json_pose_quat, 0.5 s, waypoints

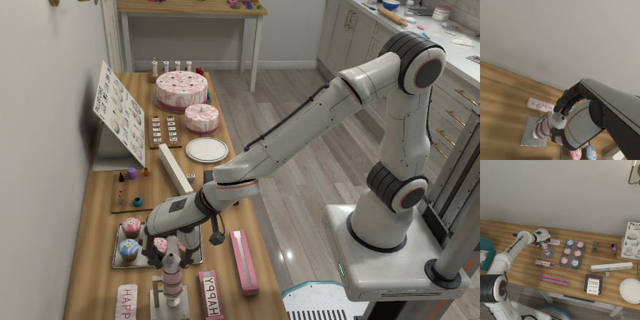R 636 131 991, 1 2 -100, 98 -22 0, 38, tips 19 36 176, 34 94 178, 9 96 178, -14 61 80, -31 59 72. Base. Camera 579 708 1734, -11 -79 -60, -99 8 8
{"arm": {"position": [0.636, 0.131, 0.991], "rotation": [0.005, -0.781, -0.624, -0.008], "gripper": 0.038, "thumb": [0.019, 0.036, 0.176], "index": [0.034, 0.094, 0.178], "middle": [0.009, 0.096, 0.178], "ring": [-0.014, 0.061, 0.080], "little": [-0.031, 0.059, 0.072]}, "base": [0.000, 0.000, 0.000]}

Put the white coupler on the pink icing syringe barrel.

{"arm": {"position": [0.638, 0.131, 0.989], "rotation": [-0.002, -0.965, -0.264, -0.008], "gripper": 0.024, "thumb": [0.024, 0.054, 0.172], "index": [0.033, 0.086, 0.176], "middle": [0.008, 0.087, 0.175], "ring": [-0.014, 0.061, 0.079], "little": [-0.030, 0.059, 0.073]}}
